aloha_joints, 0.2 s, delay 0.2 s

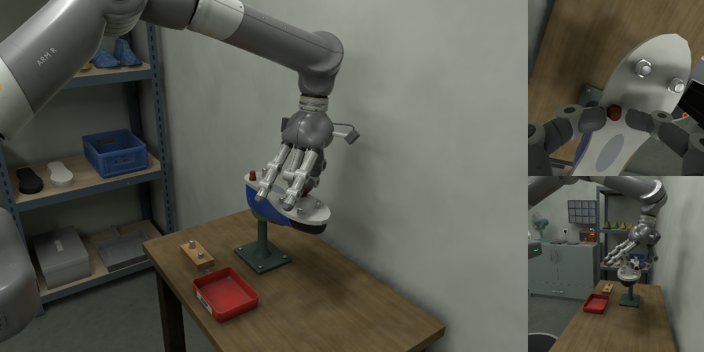R joints -19 50 -35 71 -4 90 117, 690 -20 225, -16 -6 -99, -91 -37 17, 19, tips 0 -22 158, 30 125 157, 0 20 161, -30 124 157. Torso joints 747. Camera 128 -648 644, 54 73 -41, 81 -59 0
[-0.338, 0.872, -0.606, 1.238, -0.073, 1.564, 2.040, 0.13, 0.000, -0.022, 0.158, 0.030, 0.125, 0.157, 0.000, 0.020, 0.161, -0.030, 0.124, 0.157, 0.747]

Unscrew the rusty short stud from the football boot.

[-0.359, 0.913, -0.752, 1.247, 0.131, 1.645, 2.677, 0.13, 0.000, -0.023, 0.158, 0.030, 0.125, 0.157, 0.000, 0.020, 0.161, -0.030, 0.124, 0.157, 0.747]
